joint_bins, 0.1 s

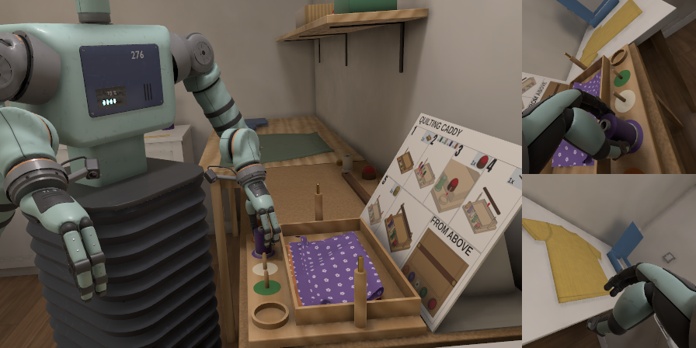R joints 2 22 8 140 42 -109 57, 400 -334 195, 25 -7 -97, 93 -26 26, 45, tips 13 10 105, 18 68 105, 3 68 105. L joints 10 28 -42 128 36 -93 57, 336 85 56, 1 0 -100, -90 43 -1, 39, tips 13 -13 105, 18 -64 105, 4 -64 106. Torso joints 309. Base. Camera 793 -541 424, -56 78 -29, 82 57 -7

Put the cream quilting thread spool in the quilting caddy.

128 128 128 128 128 128 128 143 128 128 128 128 128 128 128 128 128 128 128 129 129 129 126 129 130 127 129 128 128 127 128 128 126 128 128 128 128 128
